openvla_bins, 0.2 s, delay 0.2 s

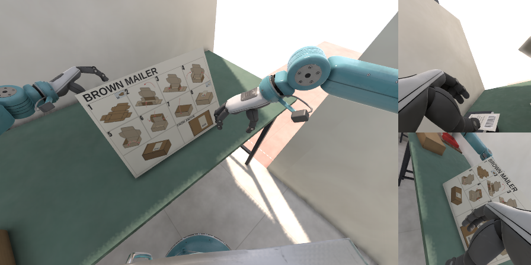R 107 -16 462, 0 61 80, -97 -18 14, 70, tips 15 4 124, 21 89 125, 4 89 126. L -348 -166 551, 59 8 80, -14 99 1, 42, tips 15 -19 124, 21 -75 125, 4 -75 125. Base. Camera 513, 0 -60 -80

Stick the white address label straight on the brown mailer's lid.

128 128 128 128 128 128 184 128 128 128 128 128 128 128 128 128 134 125 135 128 129 128 110 128 128 128 128 128 128 128 128 128 128 128 128
